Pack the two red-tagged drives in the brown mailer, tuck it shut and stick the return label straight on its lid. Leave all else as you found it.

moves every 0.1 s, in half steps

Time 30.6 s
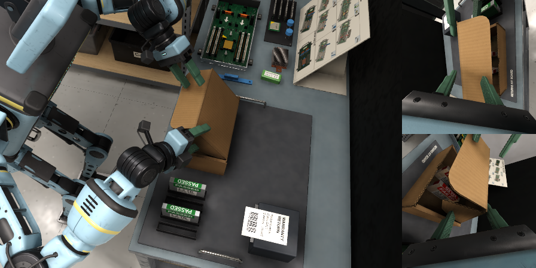C558 R513695366568540561533409524068e422701284 L507683400556570457444571543056e491678491

L522542496
R498498496 L526540494
R474484475 L514536497
R450470449 L500534500
R457472430502504504500 L495538503
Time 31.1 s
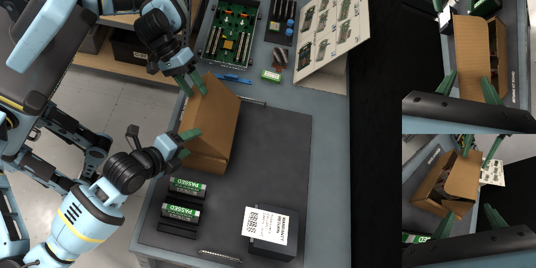C558 R507691361568540561532408524068e416699279 L509692399556570456445571543057e491685493

R484484419505506506500 L496540502
R519500417509508509500 L498540501
R543512416512512512500e480496492 L496534502
R551516417512514512500 L496534502
R551516414512514510500 L495532503
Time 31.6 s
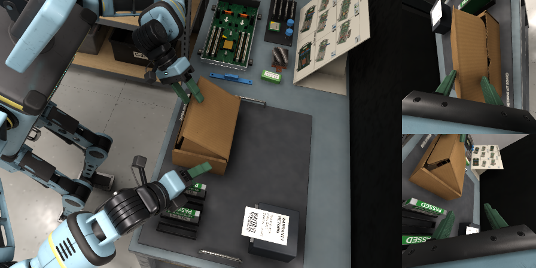C558 R512691335571540558543410510068e407696275 L507702400556570457444571543057e490690494

R551518414512514512500 L482522504
R552518416512514512500 L472516507
R553520418512514510500 L478526504
R556524423510514511500 L488542504
R561542443511514513500 L496552502
